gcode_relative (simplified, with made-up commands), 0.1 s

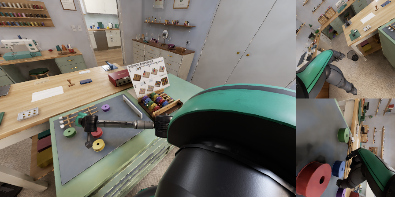R 621 -125 43, 50 -51 -70, 72 70 0, 46, tips 15 5 125, 15 89 126, 6 43 74, -10 40 66, -22 39 60. L 396 451 455, 0 0 -100, -100 0 0, 96, tips 15 12 123, 21 -106 124, 4 -106 125, -13 -107 122, -28 -104 102. Base. Head -48 37. Camera 102 -64 562, 50 -59 -63, -74 -67 4

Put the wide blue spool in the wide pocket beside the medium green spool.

T1 G91 G1 X0.0 Y0.0 Z-4.2
